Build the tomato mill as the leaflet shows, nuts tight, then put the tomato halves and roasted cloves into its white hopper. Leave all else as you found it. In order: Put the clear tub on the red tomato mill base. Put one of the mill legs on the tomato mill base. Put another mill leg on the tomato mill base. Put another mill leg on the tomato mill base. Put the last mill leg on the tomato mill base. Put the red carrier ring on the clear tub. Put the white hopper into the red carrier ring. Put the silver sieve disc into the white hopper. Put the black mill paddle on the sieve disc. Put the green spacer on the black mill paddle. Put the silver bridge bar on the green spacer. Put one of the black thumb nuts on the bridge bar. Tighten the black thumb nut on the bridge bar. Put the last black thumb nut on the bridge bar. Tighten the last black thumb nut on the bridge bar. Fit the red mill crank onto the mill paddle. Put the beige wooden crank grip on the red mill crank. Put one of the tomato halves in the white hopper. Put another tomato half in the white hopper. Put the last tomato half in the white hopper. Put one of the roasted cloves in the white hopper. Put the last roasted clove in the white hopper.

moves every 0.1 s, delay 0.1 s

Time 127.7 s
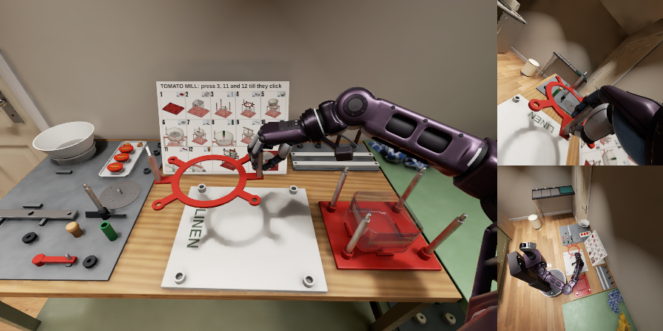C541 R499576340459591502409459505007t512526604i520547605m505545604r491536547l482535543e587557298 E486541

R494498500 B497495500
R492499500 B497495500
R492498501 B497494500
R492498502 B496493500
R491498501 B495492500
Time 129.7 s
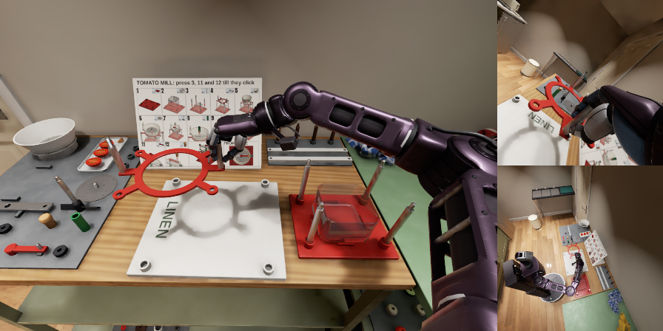C541 R477576346459591501409459505007t512526604i520547605m505545604r491536547l482535543e571555311 E486541

R483499503 B491486500
R483498503 B491485500
R484497503 B491485500
R483498504 B491485500
R482499504 B491485500
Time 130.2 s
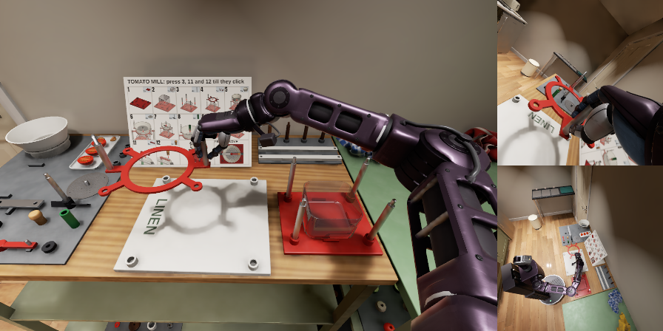C541 R468576349459591501409459505007t512526604i520547605m505545605r491536547l482535543e562555315 E486541

R482498503 B491485500
R482498503 B491485500
R483498503 B491485500
R482498503 B491485500
R482498504 B491485500
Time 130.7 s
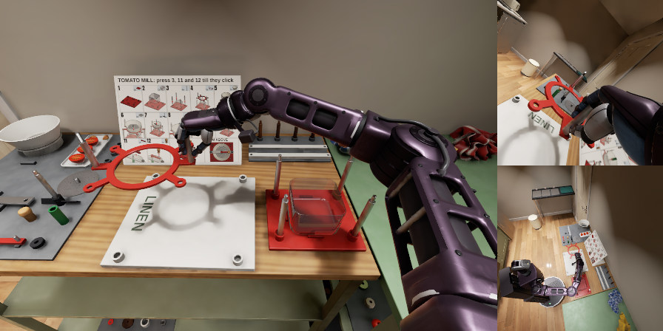C541 R460576352459591501409459505007t512526604i520547605m505545605r491536547l482535543e555555318 E486541

R483498504 B491485500
R483499503 B491485500
R483499503 B491485500
R483498503 B491485500
R483498504 B491485500
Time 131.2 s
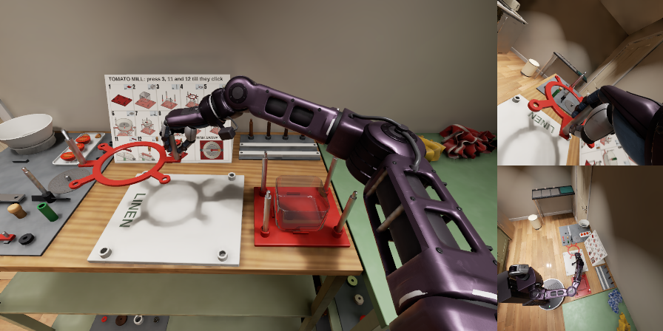C541 R450576355459591501409459505007t512526604i520547605m505545605r491536547l482535543e544555320 E486541

R484498503 B491485500
R483498503 B491485500
R484498503 B491486500
R484498503 B492487500
R484499503 B492487500
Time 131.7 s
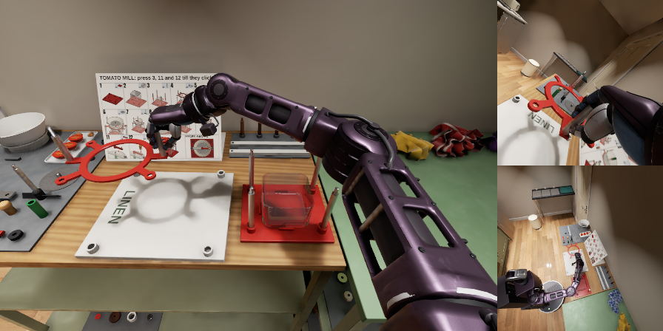C541 R441576357459591501409459505007t512526604i520547605m505545605r491536547l482535543e534555321 E486541

R485499503 B492487500
R486498503 B492487500
R486498502 B493487500
R486498502 B493488500
R487499503 B493489500
